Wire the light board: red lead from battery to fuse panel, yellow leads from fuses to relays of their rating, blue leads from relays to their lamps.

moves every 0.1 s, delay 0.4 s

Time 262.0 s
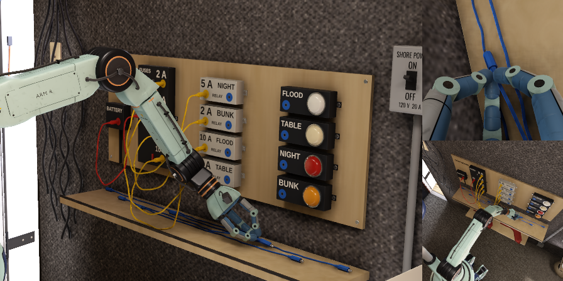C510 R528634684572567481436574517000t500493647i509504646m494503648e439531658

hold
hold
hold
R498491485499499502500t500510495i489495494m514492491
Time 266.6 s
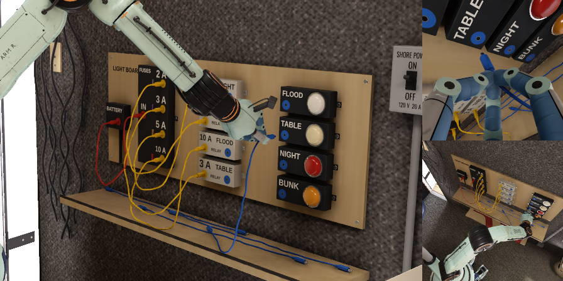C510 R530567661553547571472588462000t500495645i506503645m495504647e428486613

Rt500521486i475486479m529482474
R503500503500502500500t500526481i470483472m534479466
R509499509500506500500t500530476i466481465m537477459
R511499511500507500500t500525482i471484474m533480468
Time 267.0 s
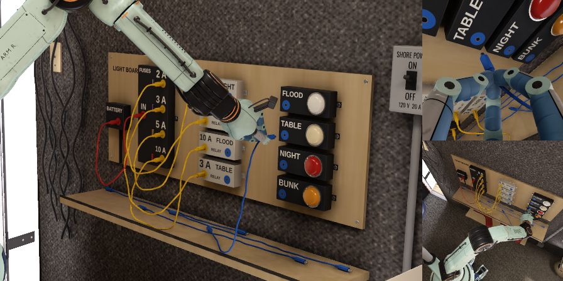C510 R530567661553547571472588462000t500495646i506504645m495504647e428486613

R508500509t500519488i477487482m527483477
R506500505t500518489i478487483m526484479
R504499503t500518488m526484478
R502499503
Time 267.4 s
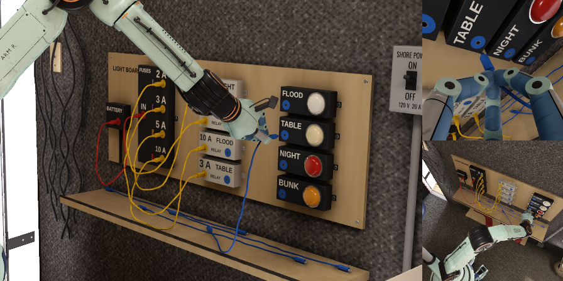C510 R532567663556547568471588463000t500496645i506503645m495504647e428486615

R502500502t500523484i473485477m530481472
R502500502t500526481i469483472m534479466
Rt500529477i466481465m537477459
R501500501t500524482i471483473m533480468
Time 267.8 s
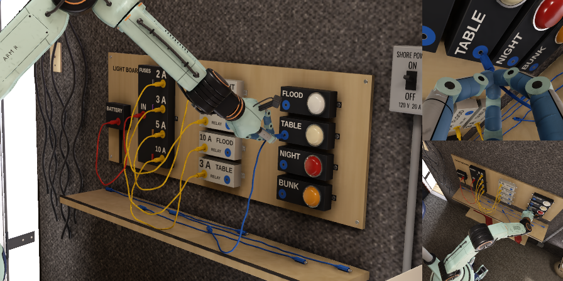C510 R535567665558547567469588464000t500495646i506504645m495504647e429487616

R501500501t500519488i477487482m527483477
Rt500518489i478487483m526484479
Rt500522485i474485477m530481472
Rt500527480i469482470m535478464
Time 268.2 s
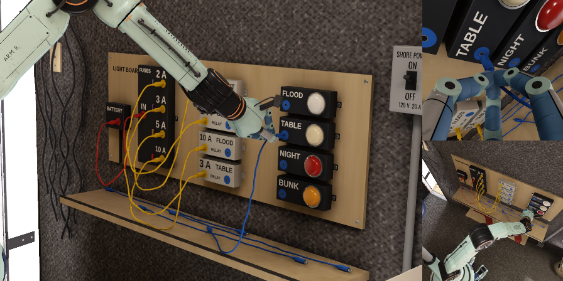C510 R535567666558547567469588464000t500496645i506504645m495504647e429487616

R503500502t500531475i465480462m539476456
R506500505t500533471i462478456m541475449
R507500507t500536466i460477449m543474441
R507500508t500535467m543474442
R508500508
R508500507
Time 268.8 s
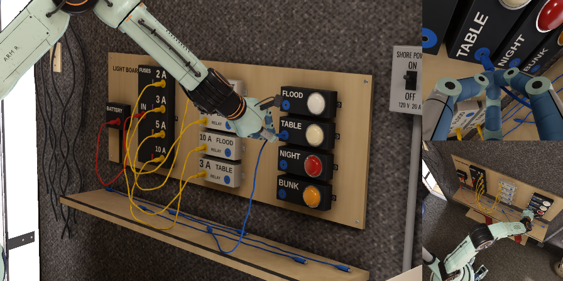C510 R536567666558547567470588464000t500496645i506504645m495504647e429488616

R509500507t500533469
hold
R506501505
R502501501
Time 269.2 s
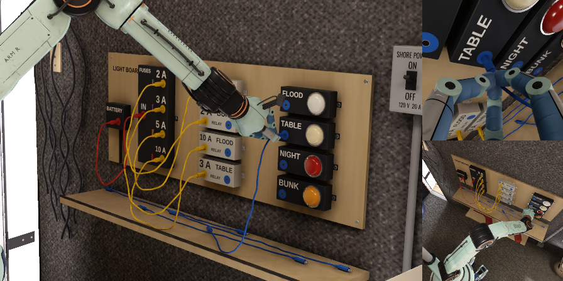C510 R537567668558547567469588464000t500498644i506505645m496505647e430489617

R499502498
R498502497
R498501497
Rt500530475i462479458m539474452
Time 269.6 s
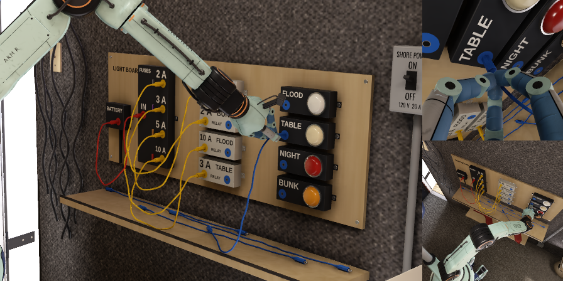C510 R537567668558548567469588464000t500498643i507505645m496506647e430489617

Rt500528477i464480462m538475456
Rt500531473i461478456m540474449
Rt500534469i459477449m542473442
hold
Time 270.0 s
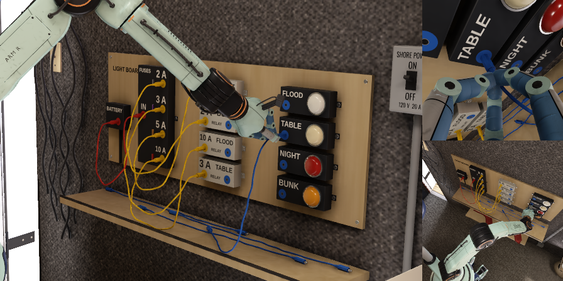C510 R536567668558547567470588464000t500497644i507504645m496505647e430488617

R499500499t500530474i462479457m539475451
R500500499t500514490i477487481m523484478
Rt500494500i499500498m499498496
R498499498t500488503i506504502m491503500
R492497493i508505502m490504500
R485495485t500494502i507506503m491504501
R476495483i503502501m496502501
R468500486m500500501
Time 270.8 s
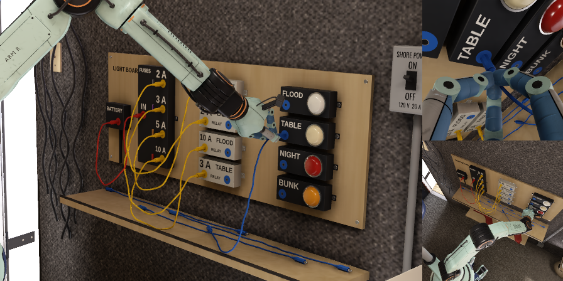C510 R536567668558547567470588464000t500494644i507503645m495504646e430488617

R460507491i499499500m502500500
R454514496
R452520500
R454525504
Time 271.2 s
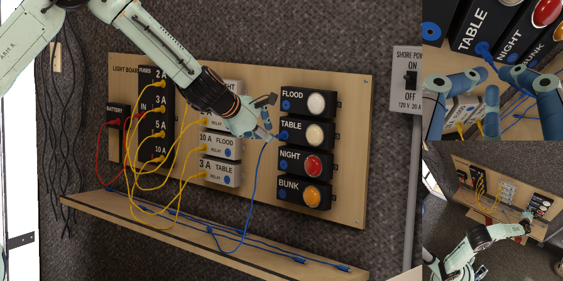C510 R530566662558547567470588465016t500485647i514508647m485508647e425484615

R456530507
R458533509
R462536511499498501500
R466539513499495501500
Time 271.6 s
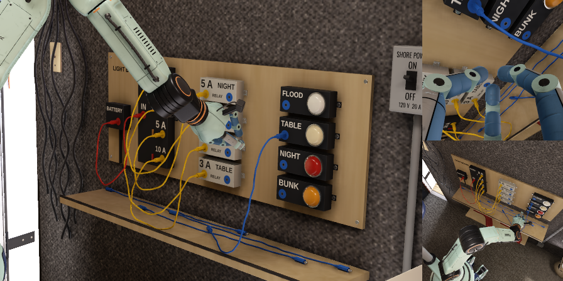C510 R512571660559546566470589465014t500485647i513507647m487508647e417478614

R472541515498492501500
R476543517497489502500
R481545519497487502500
R488546521496486502500
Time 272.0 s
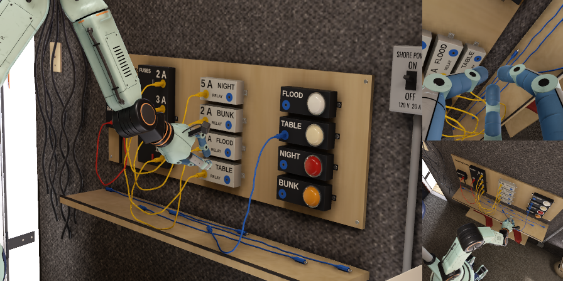C510 R493585663558547567470588464014t500485647i513507647m487508647e417479617

R496545524496485502500
R504544527496484503500
R514540529496484503500
R523535530496485502500
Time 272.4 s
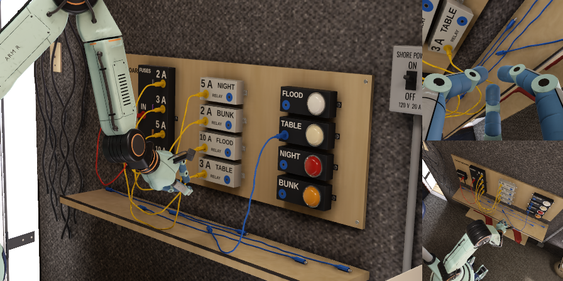C510 R483603670547551572474586456014t500485647i513507647m487508647e429489622

R529528529496488502500
R532520525497490501500
R530512521498493501500
R526508517498495501500
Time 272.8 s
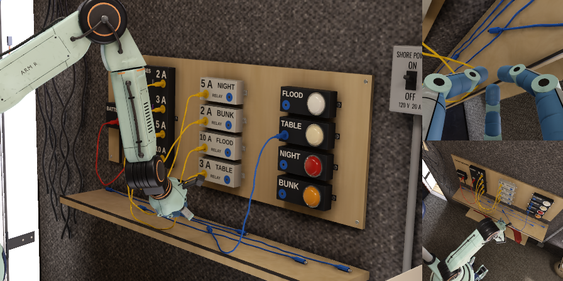C510 R483622682527557578483582446014t500485647i513507647m487508647e441504628

R517504511499497500500
R507501504
hold
hold
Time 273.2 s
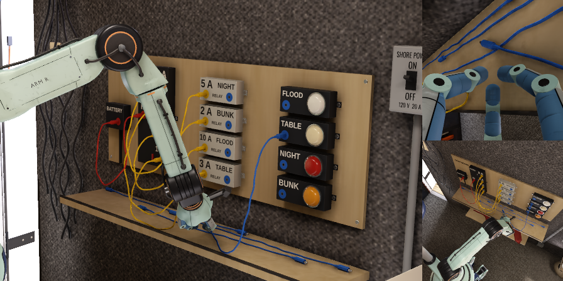C510 R496632694513561578490580440014t500485647i513507647m487508647e448518632

R501501501
R504504509
R506508516
R505510515
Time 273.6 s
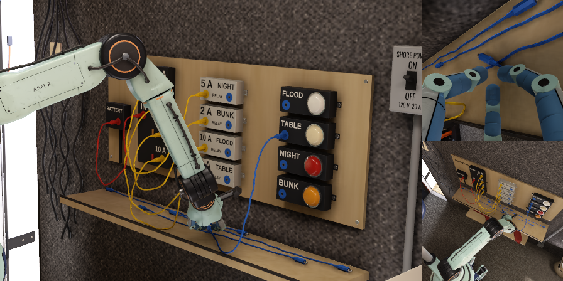C510 R500633697511561578492579439014t500485647i513507647m487508647e449522633

R503510510
R501508505
R500506502
R500504501
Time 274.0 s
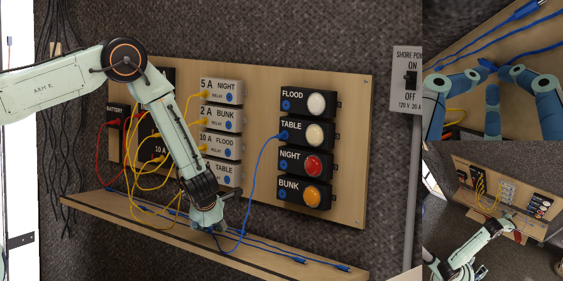C510 R501635700511561578491579439014t500485647i513507647m487508647e450524635

hold
R500500500i500501500
hold
hold
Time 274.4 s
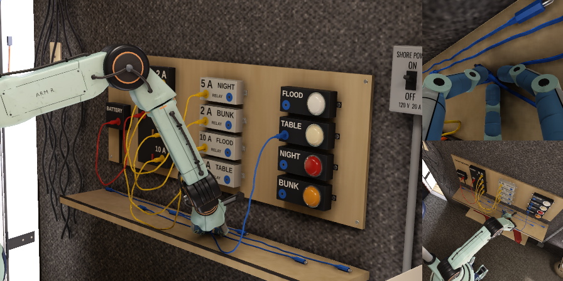C510 R502638703511561578491579439014t500485647i513507647m487508647e450528637

R500503500t500505500i495498500m504497500
R500506500
Rt500505500m504497500
Rt500505500i495500500m505498500
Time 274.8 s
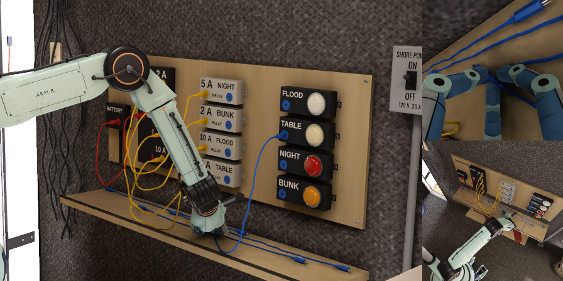C510 R502639703511561578491579439014t500485647i513507647m487508647e450528637

Rt500505500i495500500m505499500
Rt500505500i494500500m505498500
Rt500507499i494500500m506498499
R499501501t500508499i493500500m507497499
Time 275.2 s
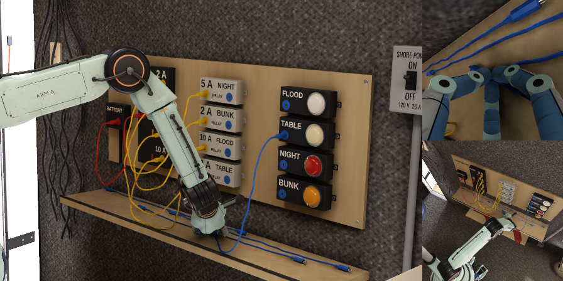C510 R502640703511561578491579439005t500490647i510502646m490504647e451529637

R499496501i492499499m508497498
R499489500t500507497i493499497m507497497
R497481494500499500500t500511494i487495493m512493493
R494476487t500512494i486494492m513492492
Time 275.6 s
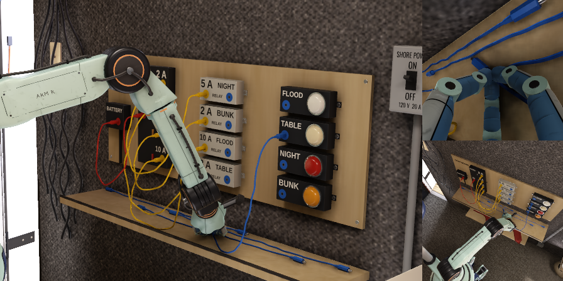C510 R502640703512561578492579439001t500492648i508501648m492503648e451529637

R495483490
R498493496
hold
hold
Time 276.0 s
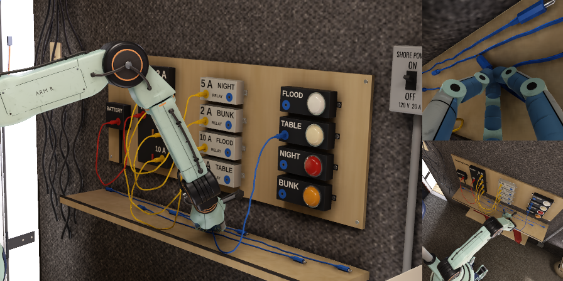C510 R501635702511561578492579439000t500494649i508503649m493505649e450525636

hold
hold
hold
hold
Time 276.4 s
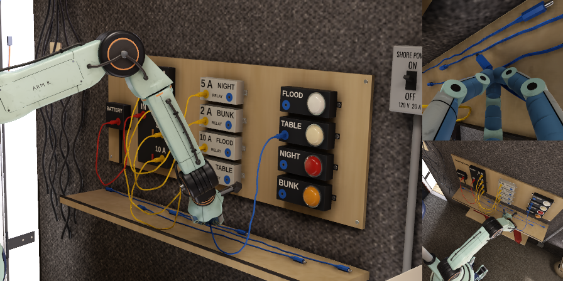C510 R500631699511561578492579439000t500495649i508503649m494505649e448520634

hold
hold
hold
hold
hold
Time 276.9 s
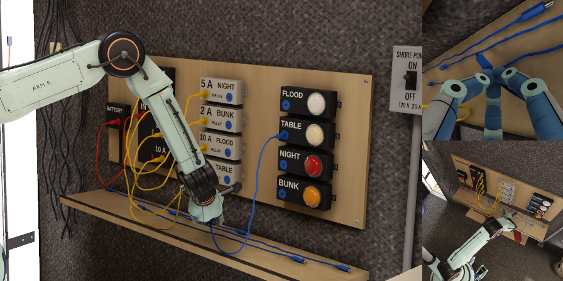C510 R500631699511561578492579439000t500495649i508503649m494505649e448520634

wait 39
R487495491502506504500t500515492i482490489m517489489
R475490482505512507500t500527482i467482473m532480473
R472484478507517510500t500539467i455475449m544473449
R475480480508519512500t500543459i452473437m546472436
R481477484508519512500i453473437
R487474488508519512500
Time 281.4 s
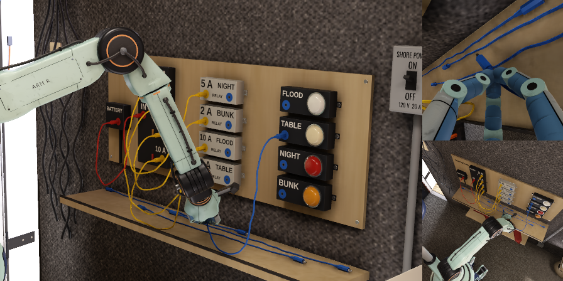C510 R497629697513560579485580442000t500495649i507503649m494505649e448519634

R495472494508519512500
R502471501507518511500
R511473509507517511500
R518477515507517510500
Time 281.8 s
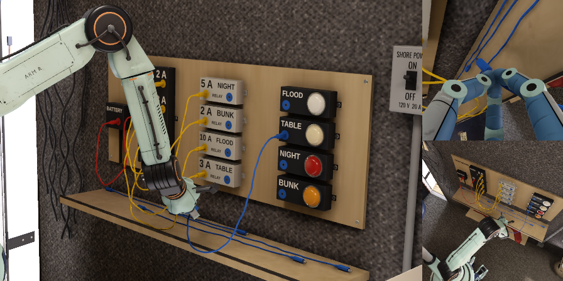C510 R488620688526554580457581459000t500497647i506504648m496505648e442507630

R519485517506513508500m545471437
R516492515504509505500
R510496510502505502500
hold
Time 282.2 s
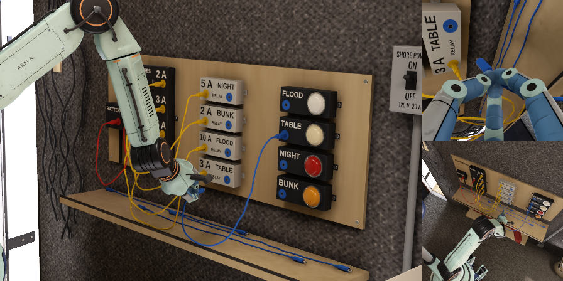C510 R490608690538551577436575482000t500497647i506504648m496505648e435497630

R500499500500500500500
hold
R500500500
hold
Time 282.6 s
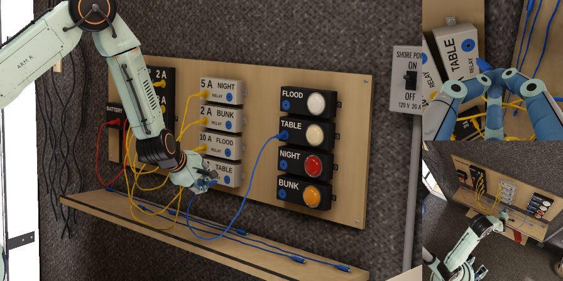C510 R496605695544550575430571494000t500497647i506504648m496505648e433496633

hold
hold
hold
hold
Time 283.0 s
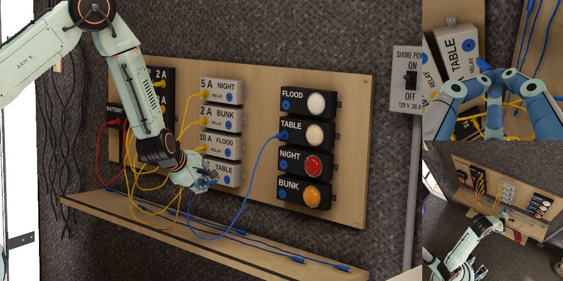C510 R496605695544550575430571494000t500497647i506504648m496505648e432496633

hold
R507499506499504501500
R514499511499508501500
R512500511499506501500
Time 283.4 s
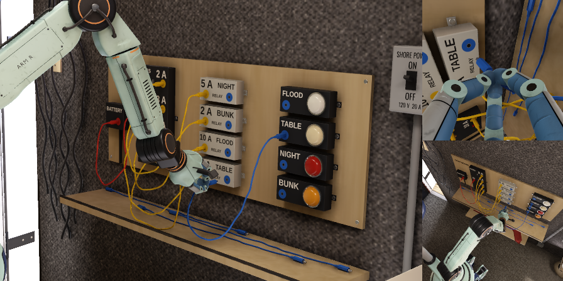C510 R496605695544550575430571494000t500497647i506504648m496505648e432496633

R508500507
R505500504500501500500
R503500503
R502500502
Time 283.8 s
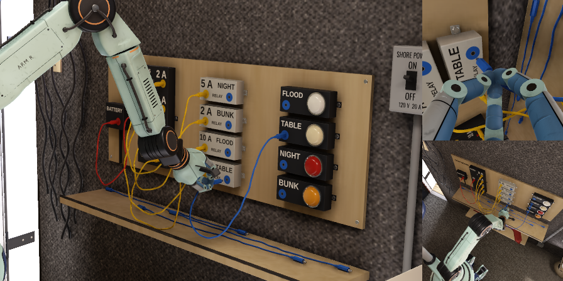C510 R499605698548551571429570498000t500497647i506504648m496505648e432497635

R502500501
R502500501
R501500502
R501500502
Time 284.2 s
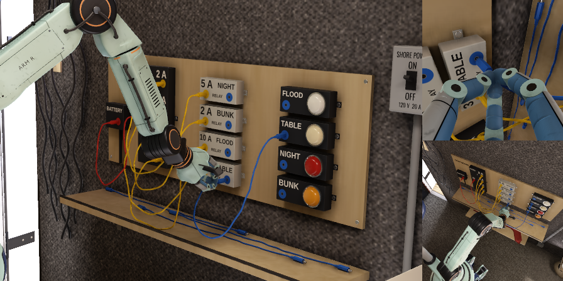C510 R501605700549552570428570499000t500497647i506504648m496505648e432497636

Rt500541461
hold
hold
R504500503
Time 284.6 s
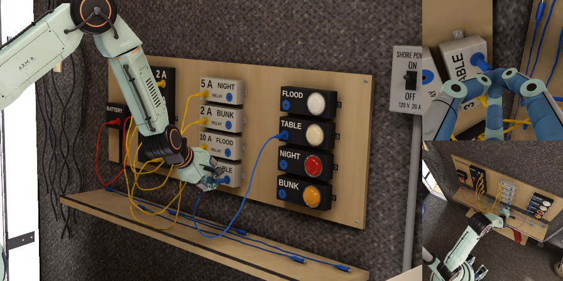C510 R502604700549552570428570499000t500497647i506504648m496505648e432498636

R507499506
R508499507
R508499507
R508500507
R509499508
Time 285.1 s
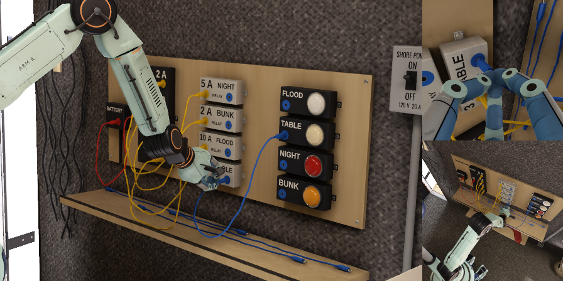C510 R502605701549552570428570498000t500498647i506504648m496506648e432498636

hold
R508500507
R504501504
R500501500
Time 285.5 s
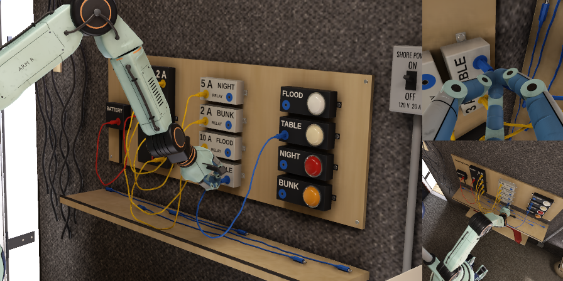C510 R503604702548552570428569498000t500498647i506505648m497507648e433499637

R499501499
R498500498
R498500498
Rt500537467i455474446m542472446
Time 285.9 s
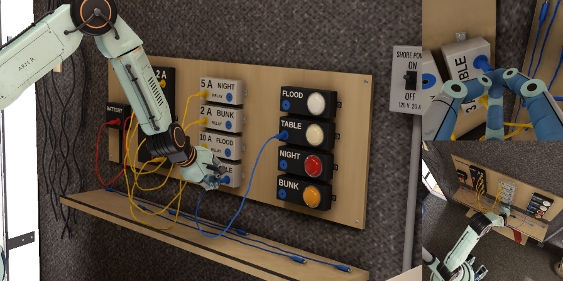C510 R503604702548552570428569498000t500498647i506505648m496506648e433499637

Rt500535471i457475452m540473452
Rt500538466i455473444m543471444
Rt500539465i454473442m543471442
R500500500t500529475i462478459m536476459
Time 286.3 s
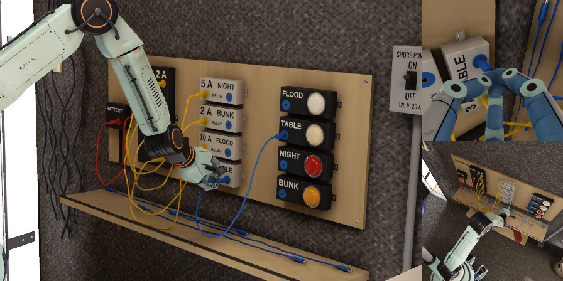C510 R503604701549551571428570499000t500498647i506504648m496506648e433498637

R501500500t500507492i484491486m513489486
R500500499t500490499i504502497m493500497
R497499497t500489500i507505499m490502499
R491497489i507506500m490503500
R485495480499500501500
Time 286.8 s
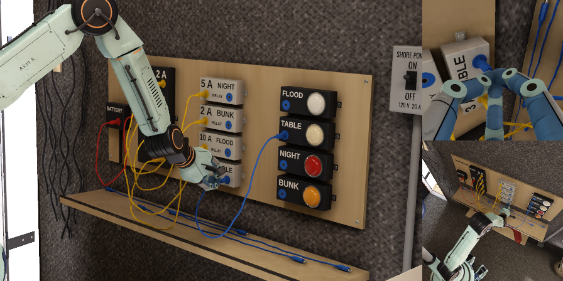C510 R503604701549551570428570499000t500497647i506504648m496506648e433498637

R478496473496502505500i502501500m498501500
R473499468493504510500m501500501
R473503462491507513500i499499500
R476506457488510514500
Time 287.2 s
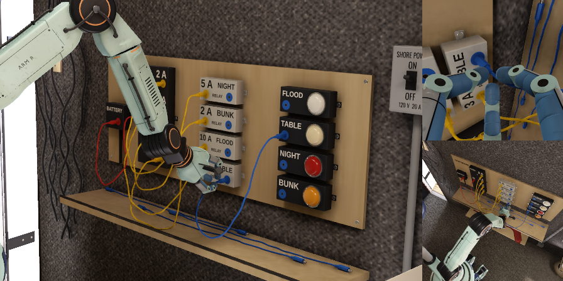C510 R500604698549552570428570499013t500486647i513507646m487507646e432497636

R483510454486512514500
R491513453485514514500
R502517454483515512500
R510518458483515509500
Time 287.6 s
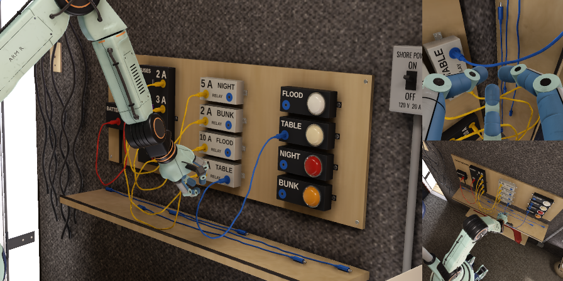C510 R490604682546566560419558498015t500485647i513508646m487507647e425488630

R512515471487512505500
R511509485492508502500
R510506492494505501500
R509506493495504501500
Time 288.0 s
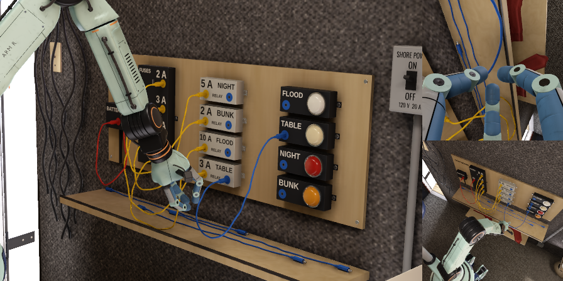C510 R488611662542584534410543504014t500485647i513507647m487507647e421483626

R508506494495504501500
R510505494495505501500
R511505493495505500500
R512506493495505499500
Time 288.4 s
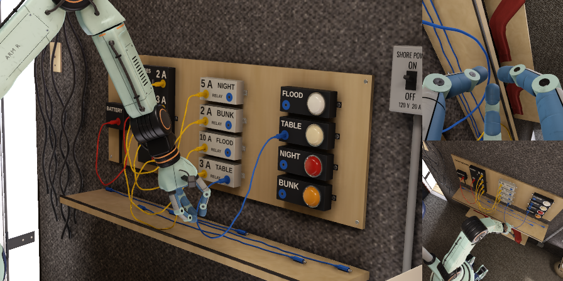C510 R492615655542589520409541509014t500485647i513507647m487507647e423486627

R523512493491508497500
R538518494487512494500
R547520500486513490500
R549519506486513488500
